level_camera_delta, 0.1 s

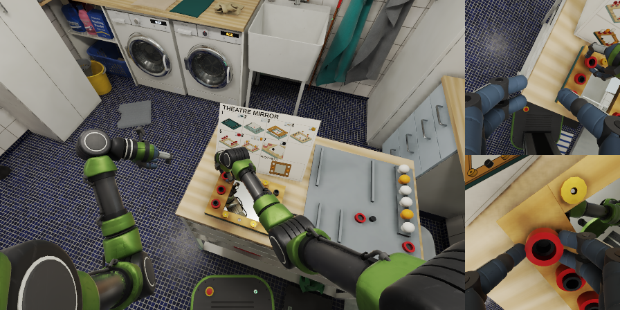R -30 910 475, 2 100 -1, 67 -2 -74, 32, tips 0 -25 145, 12 24 146, -12 23 146. L -248 681 406, 19 94 28, 98 -21 5, 32, tips 0 25 146, 12 -24 147, -12 -24 146. Base. Head 0 57. Camera 967, 0 84 54, 100 0 0

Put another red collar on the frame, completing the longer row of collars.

R501502500500500500484t500505499i500495499m500497499 L500500500500500500499t500500500i500500500m500500500
